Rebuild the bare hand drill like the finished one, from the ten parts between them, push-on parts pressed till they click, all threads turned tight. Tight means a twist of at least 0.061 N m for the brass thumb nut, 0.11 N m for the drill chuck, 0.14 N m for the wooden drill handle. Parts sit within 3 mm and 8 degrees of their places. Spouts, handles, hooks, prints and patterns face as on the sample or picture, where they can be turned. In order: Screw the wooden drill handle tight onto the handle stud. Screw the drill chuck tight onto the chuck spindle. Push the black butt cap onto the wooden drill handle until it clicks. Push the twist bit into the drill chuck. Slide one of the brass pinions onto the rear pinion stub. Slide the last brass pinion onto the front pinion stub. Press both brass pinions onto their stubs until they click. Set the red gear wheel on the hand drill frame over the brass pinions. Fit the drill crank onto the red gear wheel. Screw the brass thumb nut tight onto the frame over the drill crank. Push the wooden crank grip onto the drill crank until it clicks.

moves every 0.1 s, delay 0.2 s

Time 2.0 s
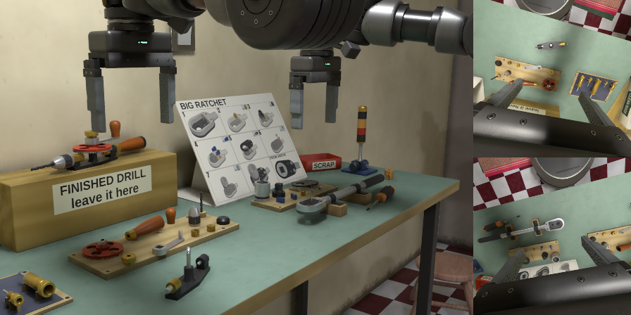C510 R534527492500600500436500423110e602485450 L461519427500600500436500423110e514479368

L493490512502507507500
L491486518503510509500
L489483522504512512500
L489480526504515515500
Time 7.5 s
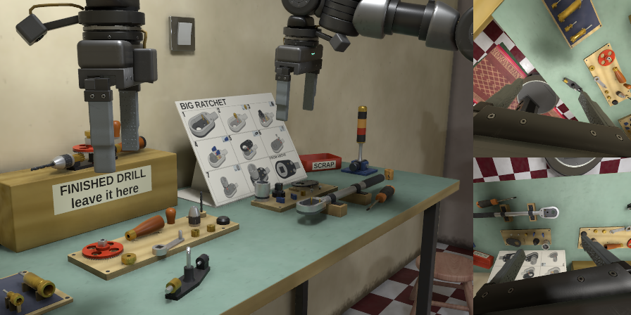C510 R521520490493599514456510411110e599483456 L464523389500600500499500600110e448410346

R464479481516475503500
R465481477516473503500
R468483472516471503500
R472487467517468502500
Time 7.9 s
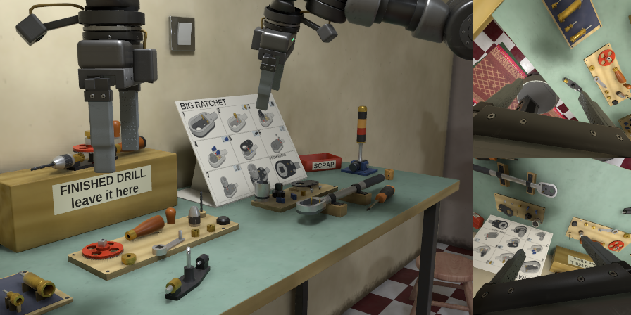C510 R507511482481593530486528405110e595480464 L464523389500600500499500600110e448410346

R478493463517468500500
R485499461518467499500
R493505460517466498500
R502513461517465496500
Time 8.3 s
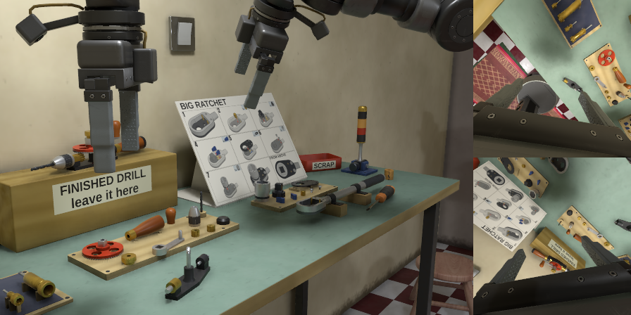C510 R498508468465585540525550417110e591475474 L464523389500600500499500600110e448410346

R508519465516464494500
R506519477515462496500
R500516493511459498500
R502514508507460496500e493456548
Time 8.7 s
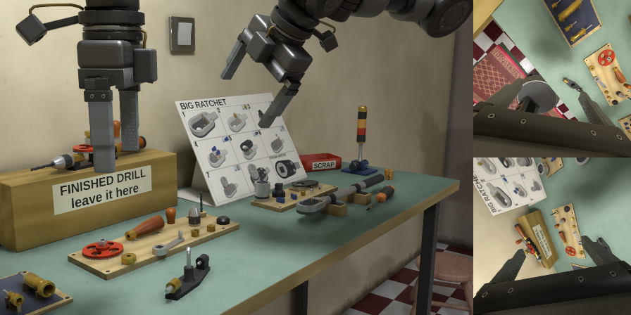C510 R500514456450578537561563452110e587466485 L464523389500600500499500600110e448410346

R513517518504463492500e497452547
R529520526503467487500e499448545
R542521534501472483500e503448541
R552517541500478479500e503448536
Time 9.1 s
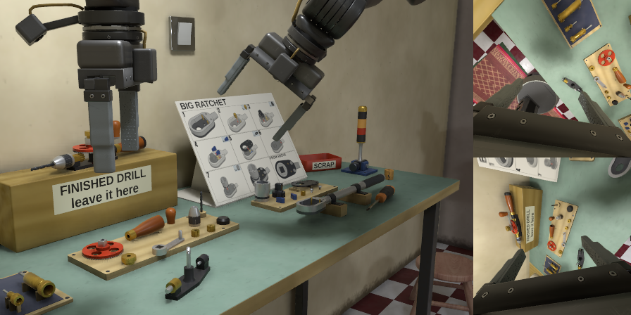C510 R505521462443581516581558494110e585448504 L464523389500600500499500600110e448410346

R559513545499483478500e505449531
R562508546498488477500e505451526
R562503545498492478500e506455521
R559498541498495479500e506462516
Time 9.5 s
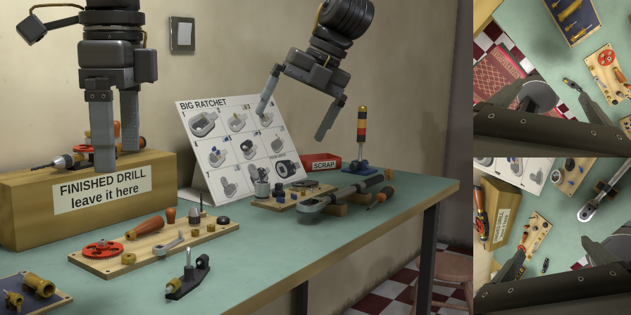C510 R526526480465594505593534516110e589429517 L464523389500600500499500600110e448410346

R556495536497498481500e507467513
R549493529497500484500e505473509
R540492523498501487500e502478506
R530493516498501490500e499485503
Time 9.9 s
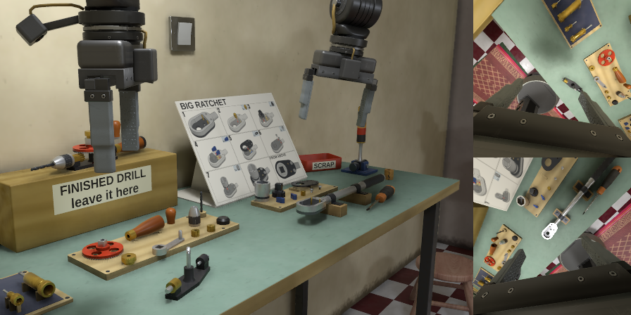C510 R547525496490599501598510519110e594415524 L464523389500600500499500600110e448410346

R521495510499501493500e497491501
R511497505
hold
hold
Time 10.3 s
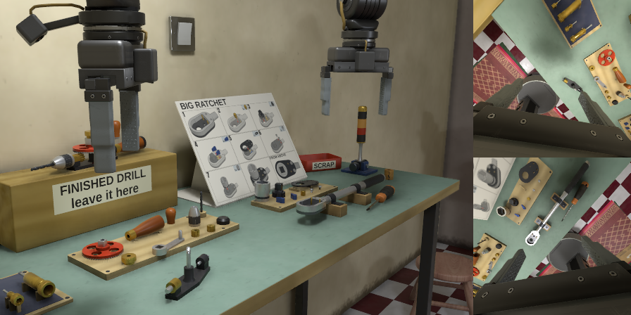C510 R556522502500600500598500518110e596410526 L464523389500600500499500600110e448410346

hold
hold
R501501498
R502501497
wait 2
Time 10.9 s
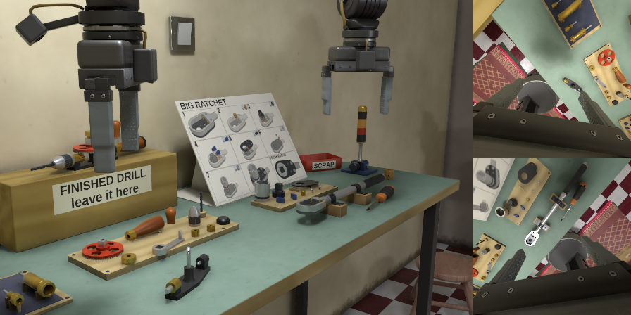C510 R556522501500600500598500518110e596410526 L464523389500600500499500600110e448410346

hold
L501500499
hold
Re494502499 Le501502506
hold
Re495503499 Le500504506
Re495503500 Le500504505
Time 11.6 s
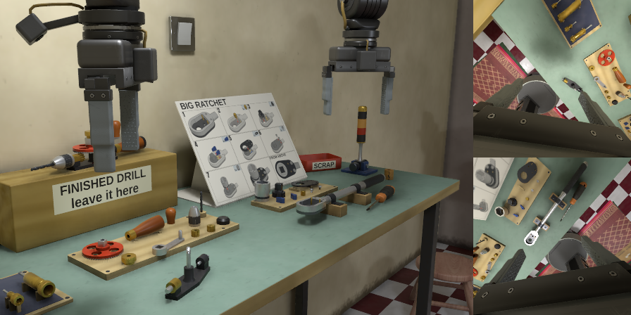C510 R556523501500600500598500518110e596410526 L464523389500600500499500600110e447410346

R501500499 L501500499
Re496504500 Le500504505
Re496505500 Le500505505
Re497506500 Le499507504
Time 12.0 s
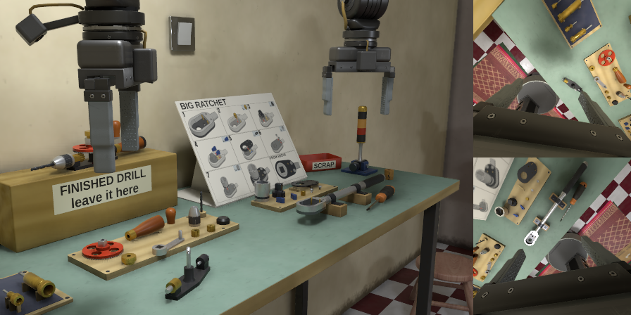C510 R556522501500600500598500518110e596411526 L464522389500600500499500600110e447411345

Re497505501 Le499506504
R502500499e497506500 Le499506504
Re497507500 Le499507503
Re497506500 Le499507503
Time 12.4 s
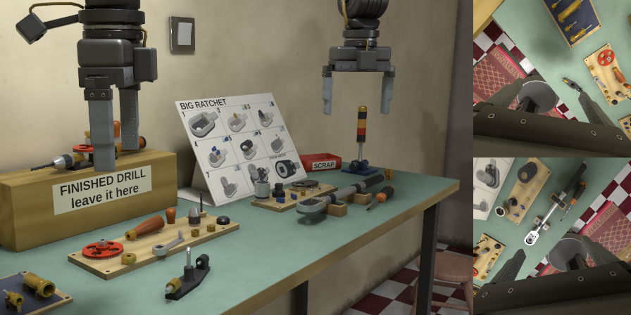C510 R556522501500600500598500518110e597413527 L464522389500600500499500600110e446413344

Re497508500 Le499507502
R501500499e497507500 Le500507503
Re497507500 Le500507503
Re498508500 Le500509503
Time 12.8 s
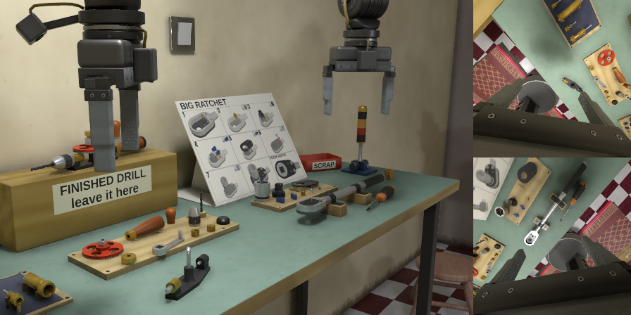C510 R556522501500600500598500518110e599415528 L464522389500600500499500600110e446415343

Re498508500 L501500499e501508503
Re498507499 Le500507502
Re498508499 Le501508503
Re498509499 Le501509502
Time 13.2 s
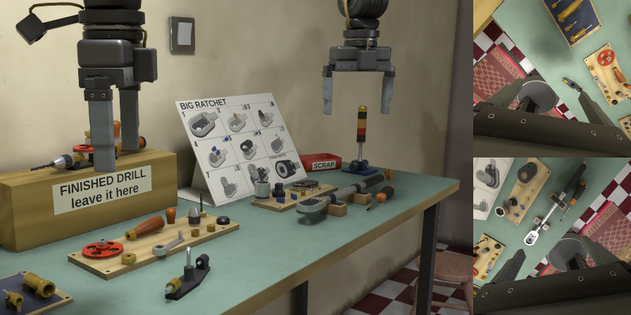C510 R556522501500600500598500518110e600417528 L464522389500600500499500600110e446417341

Re498508499 Le501509502
Re498507499 Le502507502
Re499508498 Le501508503
Re499509498 Le502509502
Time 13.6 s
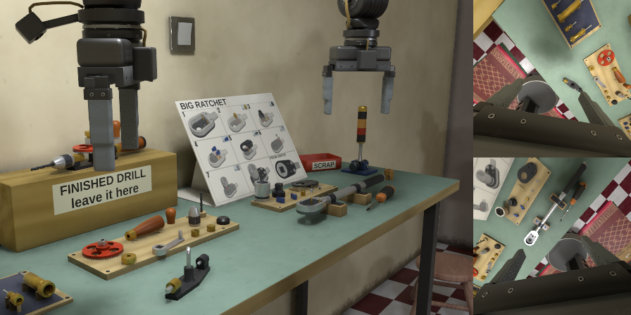C510 R556522501500600500598500518110e602420528 L464522389500600500499500600110e446420339

Re499509498 Le502510502
Re499509498 Le502509502
Re499509498 Le502509502
Re499509498 Le502509502
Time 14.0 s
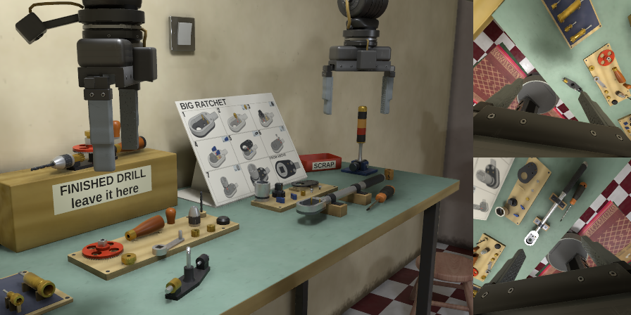C510 R556522501500600500598500518110e604422528 L464522389500600500499500600110e447422338

Re499509497 Le502509502
Re499509497 Le503509502
Re499510497 Le503510502
Re499510497 Le503511502
